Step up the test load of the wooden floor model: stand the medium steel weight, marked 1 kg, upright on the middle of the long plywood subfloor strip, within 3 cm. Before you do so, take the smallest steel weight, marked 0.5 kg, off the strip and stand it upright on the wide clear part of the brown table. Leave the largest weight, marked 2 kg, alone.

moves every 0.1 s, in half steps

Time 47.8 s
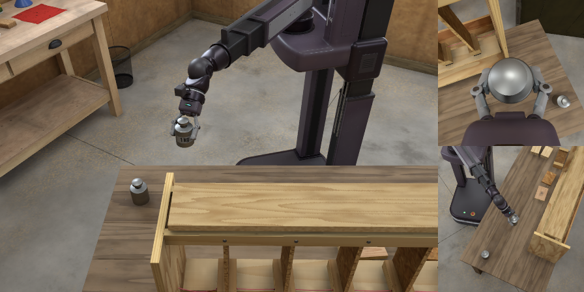C540 R468673469473561425406500534050e496643527

R501446504e501456502
R501450502e500456500
R501456502e500456497
R501464502e499464498
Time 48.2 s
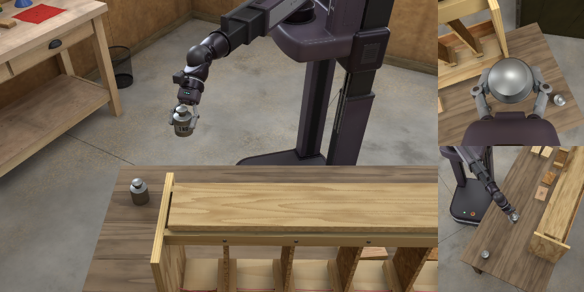C540 R468663469473562426406500534050e496633526

R502472503e499474498
R502482503
R501490502
R500496503
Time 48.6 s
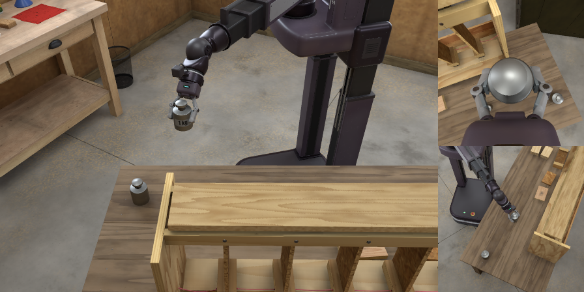C540 R468659469474563427406500534050e496629526

hold
hold
hold
R512496496500498500500
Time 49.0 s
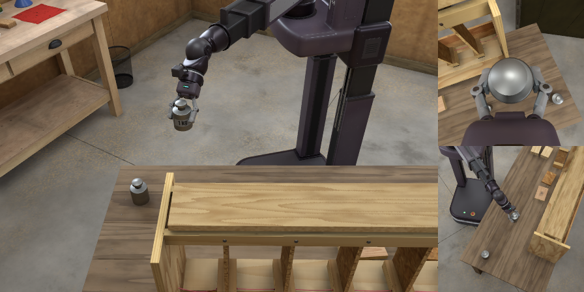C540 R468659469474563427406500534050e496629526

R524496486498496501500
R546494471497494502500
R563492458494490502500
R579488448494488502500
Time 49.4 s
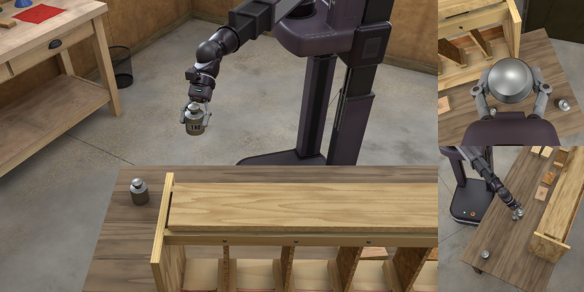C540 R479658461477560423404500528050e502629522

R585488443494486502500
R588486441493486501500
R588486438493486501500
R588486441491486502500
